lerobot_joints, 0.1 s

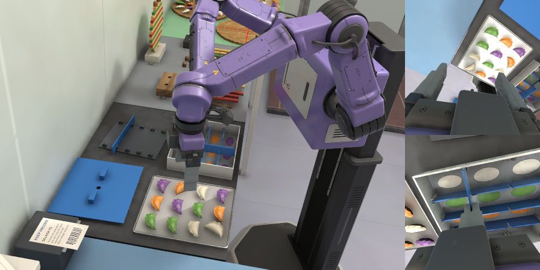R joints 117 17 55 110 90 68 -97, 410 -28 55, 0 0 -100, -37 -93 0, 2. L joints 156 6 -4 95 16 -72 17, 520 297 227, 0 0 -100, 0 -100 0, 94. Torso joints 683. Base. Camera 726 1117 926, -23 -79 -57, -97 22 9
{"right_j1.pos": 116.7, "right_j2.pos": 17.2, "right_j3.pos": 55.2, "right_j4.pos": 110.2, "right_j5.pos": 89.6, "right_j6.pos": 68.5, "right_j7.pos": -97.4, "right_grip.pos": 2, "left_j1.pos": 156.4, "left_j2.pos": 5.7, "left_j3.pos": -3.5, "left_j4.pos": 94.8, "left_j5.pos": 15.7, "left_j6.pos": -72.1, "left_j7.pos": 16.6, "left_grip.pos": 100, "t1.pos": 683.3, "forward.pos": 0.0, "left.pos": 0.0, "turn_left.pos": 0.0}

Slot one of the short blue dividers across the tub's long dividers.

{"right_j1.pos": 115.9, "right_j2.pos": 16.9, "right_j3.pos": 54.7, "right_j4.pos": 110.0, "right_j5.pos": 89.0, "right_j6.pos": 67.7, "right_j7.pos": -96.8, "right_grip.pos": 0, "left_j1.pos": 156.4, "left_j2.pos": 5.6, "left_j3.pos": -3.5, "left_j4.pos": 94.8, "left_j5.pos": 15.8, "left_j6.pos": -72.1, "left_j7.pos": 16.6, "left_grip.pos": 100, "t1.pos": 683.3, "forward.pos": -0.2, "left.pos": 0.0, "turn_left.pos": 0.0}
